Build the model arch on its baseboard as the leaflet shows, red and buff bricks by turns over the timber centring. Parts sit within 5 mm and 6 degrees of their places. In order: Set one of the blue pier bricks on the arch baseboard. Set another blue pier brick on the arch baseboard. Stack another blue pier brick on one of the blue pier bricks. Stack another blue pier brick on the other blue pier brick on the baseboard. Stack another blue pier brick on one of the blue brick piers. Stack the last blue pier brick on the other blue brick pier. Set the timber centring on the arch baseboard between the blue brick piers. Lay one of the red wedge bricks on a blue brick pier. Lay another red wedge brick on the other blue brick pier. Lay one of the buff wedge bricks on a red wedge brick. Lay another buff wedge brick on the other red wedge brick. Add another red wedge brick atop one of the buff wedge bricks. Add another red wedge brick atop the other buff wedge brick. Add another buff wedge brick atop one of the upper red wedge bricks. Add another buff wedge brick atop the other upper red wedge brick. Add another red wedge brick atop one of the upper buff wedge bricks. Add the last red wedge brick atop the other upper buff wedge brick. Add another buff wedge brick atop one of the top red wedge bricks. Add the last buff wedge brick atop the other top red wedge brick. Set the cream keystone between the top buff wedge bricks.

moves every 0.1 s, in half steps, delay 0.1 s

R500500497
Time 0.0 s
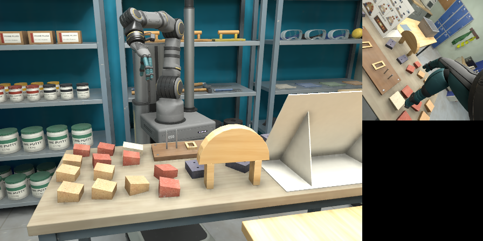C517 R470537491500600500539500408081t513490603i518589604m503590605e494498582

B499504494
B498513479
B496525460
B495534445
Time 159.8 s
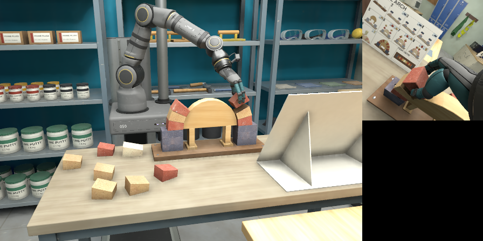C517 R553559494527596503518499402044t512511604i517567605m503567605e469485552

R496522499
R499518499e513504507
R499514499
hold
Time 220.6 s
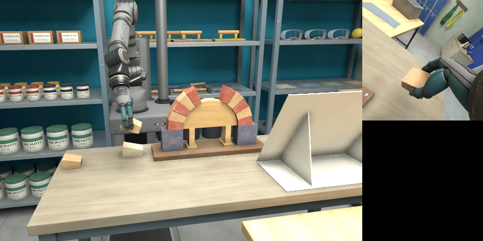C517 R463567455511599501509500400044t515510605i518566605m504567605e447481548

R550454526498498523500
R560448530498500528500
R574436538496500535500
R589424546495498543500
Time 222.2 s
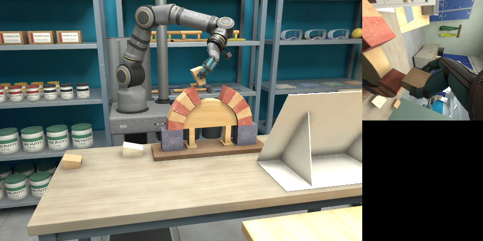C517 R519538487431572490514500401044t514510605i518566605m504567605e473489543

R514554508
R503536503
R500522500
hold
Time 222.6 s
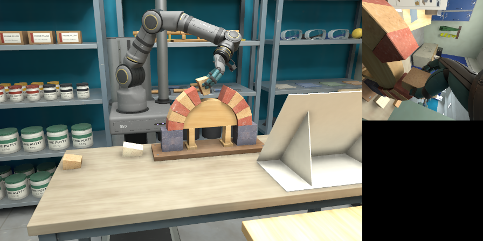C517 R521545488429569490514499401044t514510605i518566605m504567605e476491541

hold
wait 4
R496498499
hold
hold
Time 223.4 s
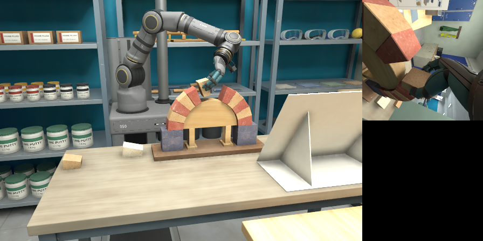C517 R521546488429570490514499401044t514510605i518566605m504567605e476491541

R496498499t500529493
hold
hold
R494506497501498501500
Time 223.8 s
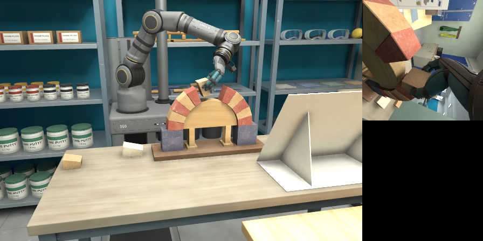C517 R521546488429570490514499401044t513510604i518566605m504567605e476491541

R491516497503496503500
R489522497
R489522497503496503500
R489516497
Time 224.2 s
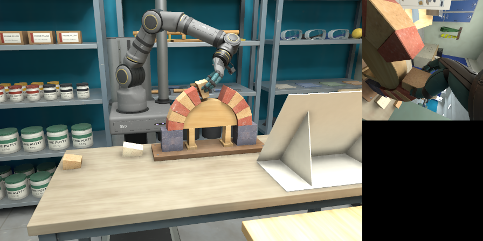C517 R520548488428569489515501401044t513510604i518566605m504567605e476491541

R491512497
hold
hold
R496500499
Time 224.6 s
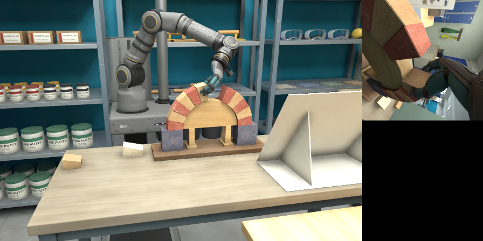C517 R519550488428568489516501401044t513510604i518566605m504567605e476491541

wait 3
Rt501522496i499486497m500492498
R499500499t500507500i500495500m500497500
Rt500499500i500501500m500501500
R499496499t500499500i500501500m500501500
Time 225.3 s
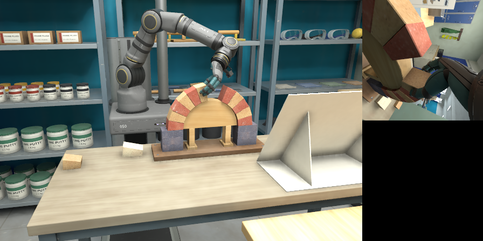C517 R519551488428568489516501401047t514508605i518567605m504567606e476491541

R503482500t500499500i500502500m500502500
R510466501t500499500i500502500m500503500
R518448501t500495500i500505500m500505500
R518440498t499491500i500510500m500510500
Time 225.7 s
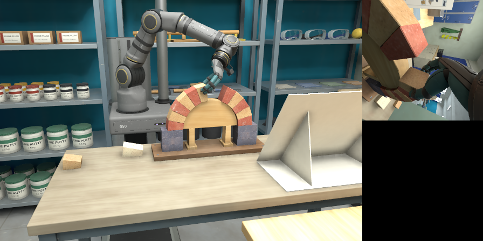C517 R521547488428568489516501401052t514506605i518570605m504571606e476491541

R490444476500500497500t499491500i499510500m500510500
R455456451501500493500t499495500
R416480425504500482500
R392502413505500472500i500501500m499501500
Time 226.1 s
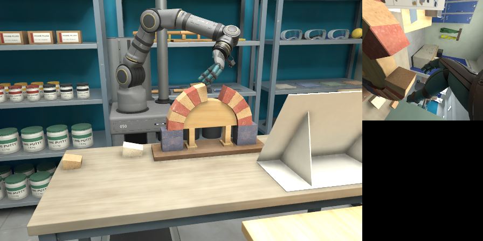C517 R517540483430571490516501401070t513497605i518580605m504580606e472489542

R382520409506500459500
R375530411506498453500t500501500
R374536412507498449500
R371538415507498446500
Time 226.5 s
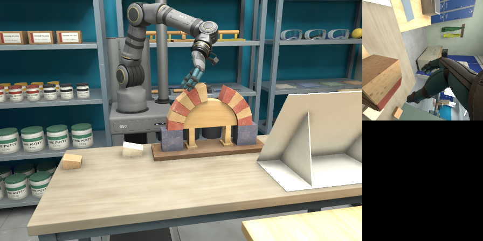C517 R503543471444582492517502401070t512498605i518581605m503581606e462484544

R370540419509500445500
R370542425509500445500
R370542430509498447500
R373542439507498449500
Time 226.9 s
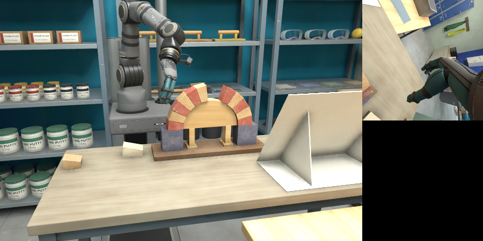C517 R484550459468595497518503402070t512498605i518581605m503581606e452482549

R382538447505500455500
R393532455503500459500
R403528465502500466500
R410528472504500467500
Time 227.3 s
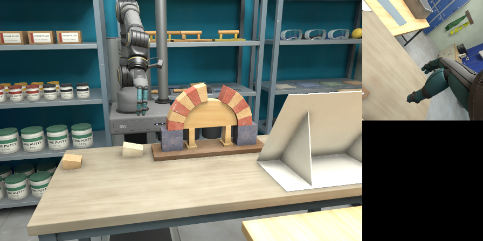C517 R468556452491600501519502402070t512498605i518581605m503581606e449481548

R412528476505500469500
R408530478505500466500
R395536479505500463500
R381540483505500457500
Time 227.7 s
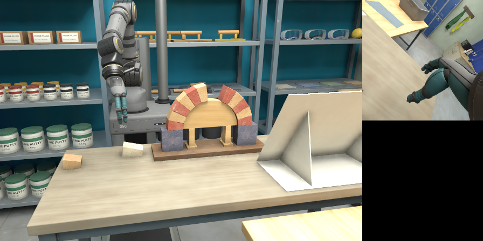C517 R455561448508600504519502402070t512498605i518581605m503581606e446482544

R365544487505500452500
R357548493506498448500
R352550502506498448500
R350550509507498446500
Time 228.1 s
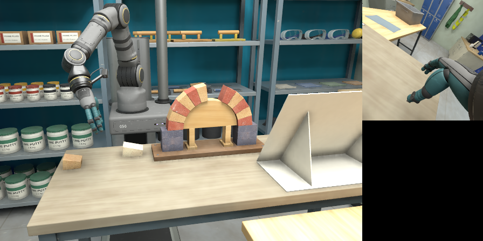C517 R437568446531595508520502402070t512498605i518581605m503581606e440486534

R350552517509500447500
R351554523509500447500e394594429
R353556528509500447500
R356560531509500450500
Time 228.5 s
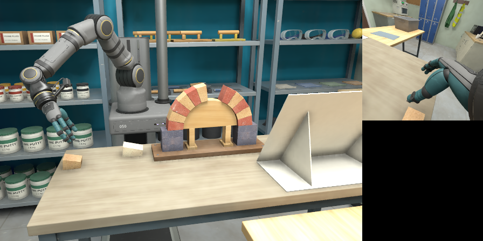C517 R415575448556582512521501402070t512498605i518581605m503581606e425496522

R366566535509500456500
R379570536506500465500
R414566534504500476500
R451558528
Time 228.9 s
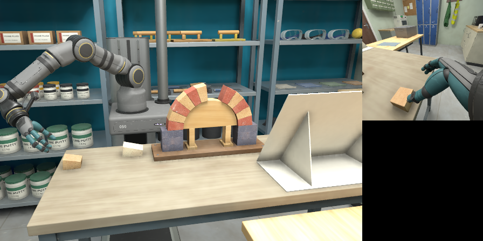C517 R395584453572567516521500402070t512498605i518581605m503581606e409515515

R485542519
R503528511
R507516504
R507508501
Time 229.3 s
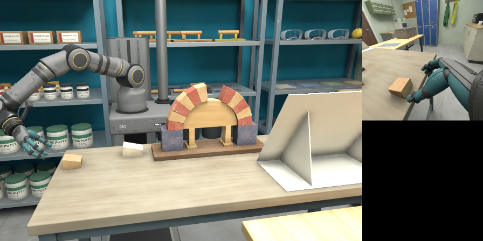C517 R392590456575564516521500402070t512498605i518581605m503581606e403523515

hold
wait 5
R503500500
hold
hold
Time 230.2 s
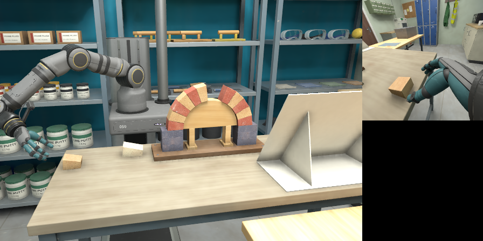C517 R393591457575564516521500402070t512498605i518581605m503581606e403523515

hold
hold
R516510504t500504500i500495500m500496500
R533522506
R555540512i500496500m500496500
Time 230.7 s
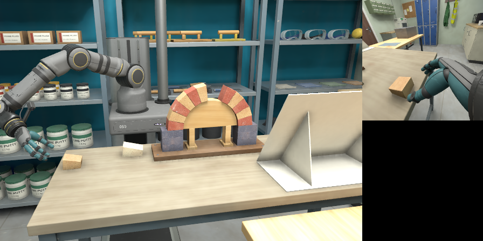C517 R394592457575564516521500402063t513501605i518577605m503578606e404522515

R571550516t500503500i500495500m500495500
R571552516t500503500m500495500
R564544514t500503500i500495500m500495500
R548534510t500503500i500495500m500495500
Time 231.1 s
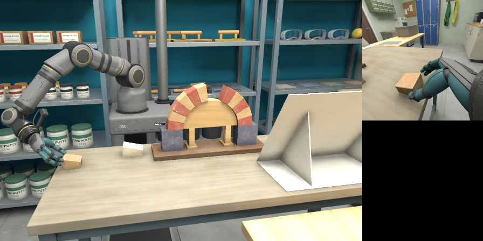C517 R403599459575564516521499402056t513504605i518572605m503573606e406520514

R533524506t500503500i500495500m500495500
R518514504t500503500i500499500m500495500
Rt500503500i500501500m500494500
Rt500504500m500499500
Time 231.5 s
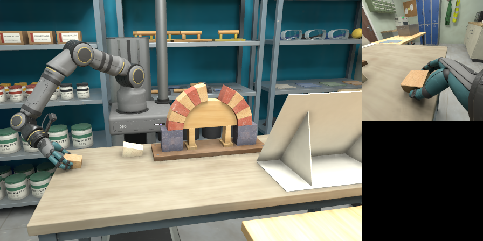C517 R408603460575564516521500402049t513507605i518569605m503568606e407519514

R503500500i500496500m500498499
Rt501515499i500489499m500495499
Rt502524496i500483497m500490498
Rt502527495i500483497m501489498
R501498499t502528494i499482496m501488497
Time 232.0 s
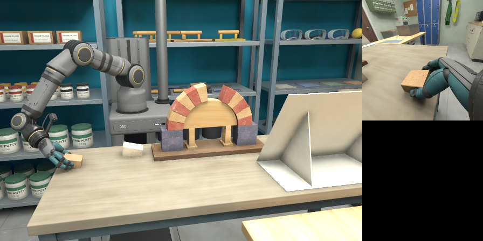C517 R408603460575564516521500402044t513509605i518566605m504566605e407519514

R500488500
R500474500m500488497
R500454500
R500438500
R500434500
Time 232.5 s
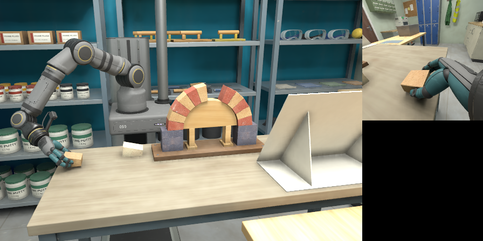C517 R408600460575564516521500402044t513509605i517566605m503566605e408517514

R500442500
R500460500
Re510490498
hold
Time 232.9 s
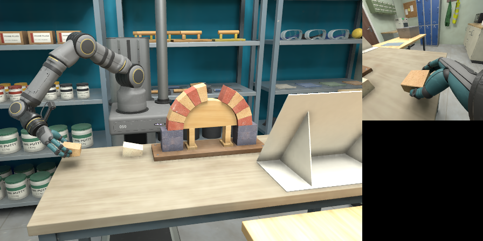C517 R408591460575564516521500402044t513509605i517566605m503566605e410511517

hold
hold
hold
R513484498
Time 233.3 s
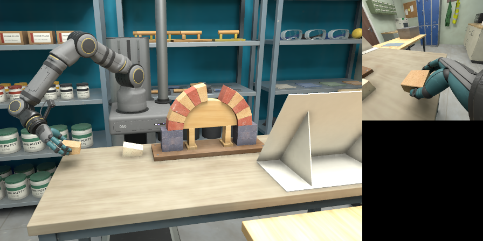C517 R408590460575564516521500402044t513509605i517566605m503566605e411511516

R530466495
R559440493500500506500
R586422491499500513500
R607406489496500524500
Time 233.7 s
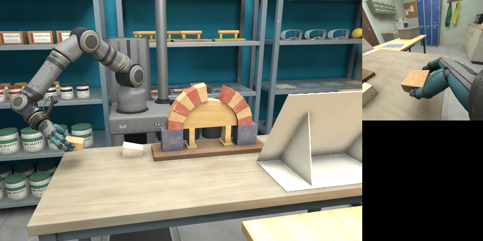C517 R415584459574566516521500402044t513509605i517566605m503566605e416504518

R621400489492500534500
R628396488491500544500
R633396489490500548500
R633396489490500551500t501528493
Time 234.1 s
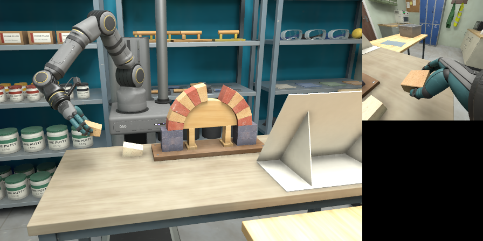C517 R433569457559580513521500402044t513509605i517566605m503566605e432489530

R633396489490500551500
R633398489488500550500
R633398489488500550500
R628402488488500547500
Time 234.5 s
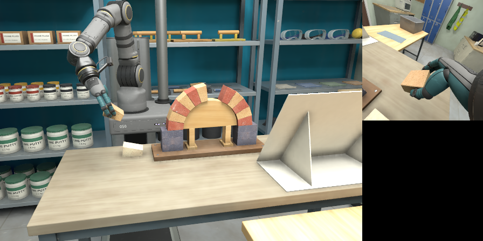C517 R452555456536593509521501402044t512509604i517566605m503566605e443482547

R623406488488500547500
R620408488490500545500
R619412489490500545500
R624412492490500545500
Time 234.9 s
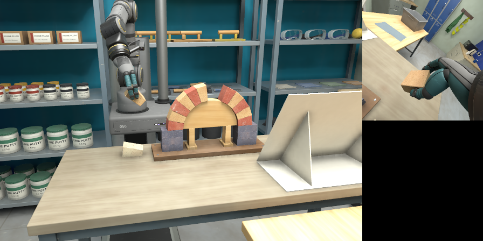C517 R470542455512599504521501402044t512509604i517566605m503566605e447481554

R630414497490502548500
R637416504488502550500
R642418511487502551500
R645426523485502550500
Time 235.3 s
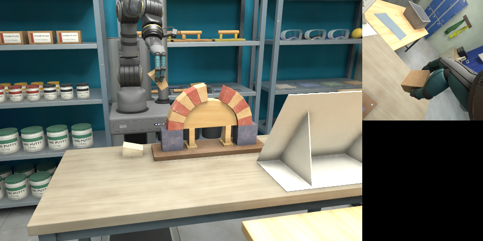C517 R489530455487599499521502402044t512509604i517566605m503566605e450481550

R646436535487502551500
R643456554487502551500
R639476572487502551500
R626502591488502550500
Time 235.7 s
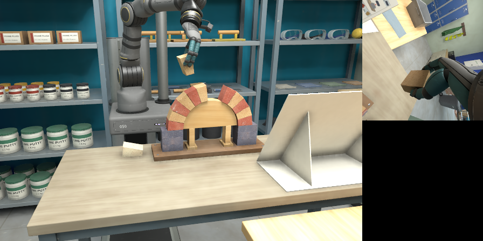C517 R507522460464593494520501402044t512509604i517566605m503566605e456484541

R615526605488502550500
R600550613490502551500
R589568616491500550500
R574586605492500543500
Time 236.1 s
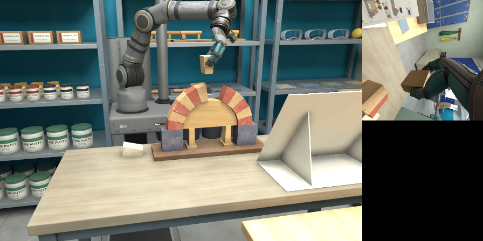C517 R525527477439578489519500402044t512509604i517566605m503566605e473491536

R560598591494500533500
R541594564495500523500
R523580539
R510558518
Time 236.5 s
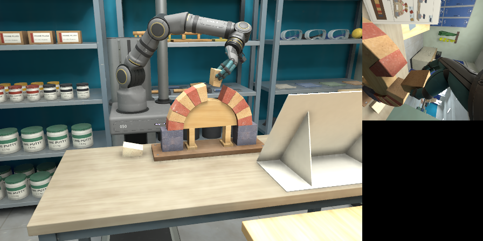C517 R533540489428568486519500402044t512509604i517566605m503566605e483497537

R503540508
R500522503
hold
hold
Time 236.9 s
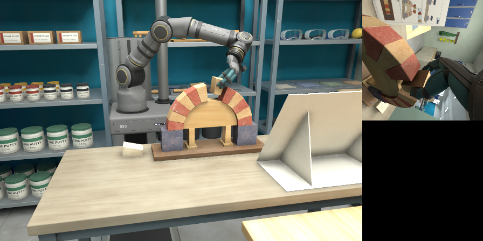C517 R534545490427567486519500402044t512509604i517566605m503566605e484498536

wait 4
R496498499
hold
hold
hold
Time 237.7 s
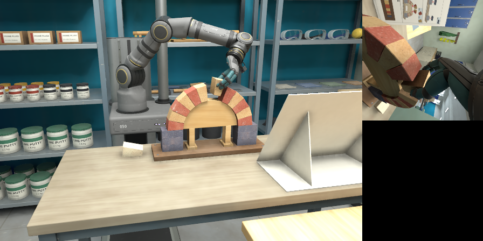C517 R533546490427567486519500402044t512509604i517566605m503566605e484498536

hold
R499508499
R500516497
R501524499
R504524499
R506518500
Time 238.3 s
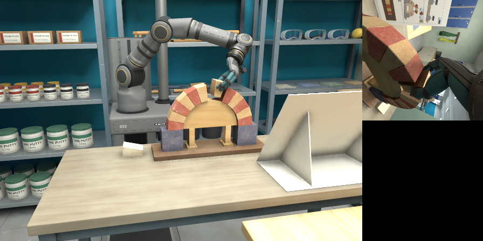C517 R534548490427567486519500402044t512509604i517566605m503566605e485499536

R506512500
R503506500
hold
hold
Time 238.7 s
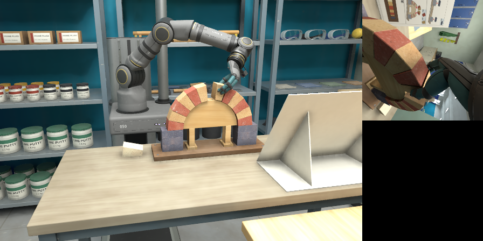C517 R535550490427567486519500402044t512509604i517566605m503566605e486500536

hold
R497502500t501522497i500487498m500491498
Rt500507500i500495500m500497500
R499500499t500499500i500501500m500501500
R499496499t500499500i500501500
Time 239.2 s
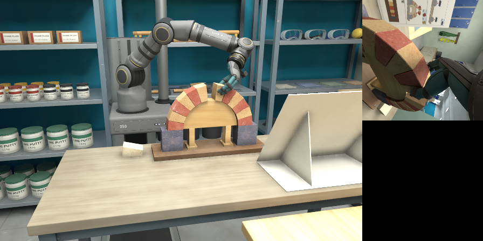C517 R535551490428567486519500402046t512508604i518566605m503567606e486500536

R506482500t500499500i500502500m500502500
R514468503t500499500i500502500m500502500
R526450502t500496500i500506500m500505500
R525438499501500499500t500491500i500510500m500510500
